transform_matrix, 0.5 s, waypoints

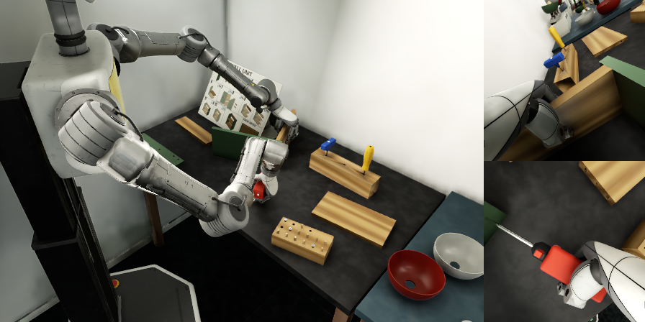R 525 75 787, -58 49 -65, 52 -39 -76, 0, tips 17 40 130, 23 58 132, 6 49 131, -11 57 130. L 743 310 825, 0 0 -100, -82 57 0, 10, tips 15 -30 134, 26 -55 136, 7 -56 134, -11 -57 131. Base. Camera 204 -923 1736, 21 76 -61, 96 -27 0
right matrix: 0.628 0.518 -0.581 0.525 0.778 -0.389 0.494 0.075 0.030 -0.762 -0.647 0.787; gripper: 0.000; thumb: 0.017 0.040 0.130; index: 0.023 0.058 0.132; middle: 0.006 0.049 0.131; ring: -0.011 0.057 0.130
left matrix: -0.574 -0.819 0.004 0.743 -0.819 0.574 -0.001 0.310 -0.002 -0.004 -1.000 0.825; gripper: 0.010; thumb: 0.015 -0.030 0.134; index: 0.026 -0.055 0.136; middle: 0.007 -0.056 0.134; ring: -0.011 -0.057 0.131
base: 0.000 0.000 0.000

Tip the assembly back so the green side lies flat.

right matrix: 0.627 0.516 -0.584 0.521 0.779 -0.385 0.495 0.069 0.031 -0.765 -0.643 0.787; thumb: 0.018 0.062 0.121; index: 0.022 0.045 0.127; middle: 0.005 0.048 0.130; ring: -0.011 0.056 0.129
left matrix: -0.577 -0.817 0.001 0.742 -0.817 0.577 0.005 0.310 -0.004 0.002 -1.000 0.823; gripper: 0.000; thumb: 0.020 -0.069 0.118; index: 0.020 -0.034 0.125; middle: 0.006 -0.048 0.130; ring: -0.011 -0.053 0.130
